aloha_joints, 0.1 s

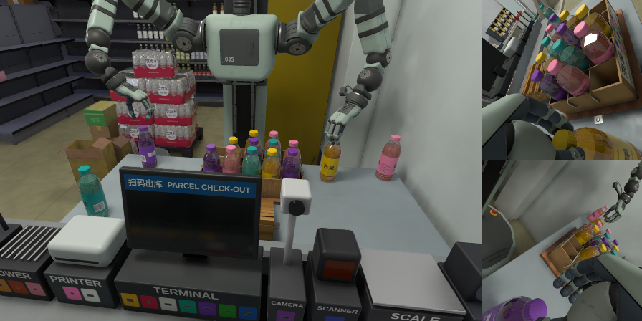R joints 152 40 -16 114 -7 -47 -122, 365 -307 142, -1 0 -100, -9 100 0, 37, tips 12 14 105, 18 64 105, 3 64 105, -10 64 102. L joints 136 25 -41 119 -52 -11 -85, 381 338 102, 0 0 -100, -64 77 0, 19, tips 14 -24 104, 18 -54 105, 3 -57 106, -11 -49 103. Torso joints 622. Base. Camera 1199 130 468, -86 -10 -49, -12 99 0
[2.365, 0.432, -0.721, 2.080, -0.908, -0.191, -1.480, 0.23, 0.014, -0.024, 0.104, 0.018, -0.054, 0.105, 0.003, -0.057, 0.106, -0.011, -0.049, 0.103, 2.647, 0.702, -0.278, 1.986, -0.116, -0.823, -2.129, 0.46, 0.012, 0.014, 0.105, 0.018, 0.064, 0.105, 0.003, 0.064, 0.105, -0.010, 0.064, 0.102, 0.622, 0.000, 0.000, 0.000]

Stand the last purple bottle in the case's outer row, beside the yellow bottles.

[2.454, 0.393, -0.771, 2.104, -0.935, -0.269, -1.489, 0.05, 0.014, -0.041, 0.099, 0.017, -0.045, 0.102, 0.004, -0.050, 0.103, -0.010, -0.049, 0.103, 2.650, 0.702, -0.281, 1.989, -0.116, -0.822, -2.132, 0.46, 0.012, 0.015, 0.105, 0.018, 0.064, 0.105, 0.003, 0.064, 0.105, -0.010, 0.063, 0.102, 0.622, 0.000, 0.000, 0.000]
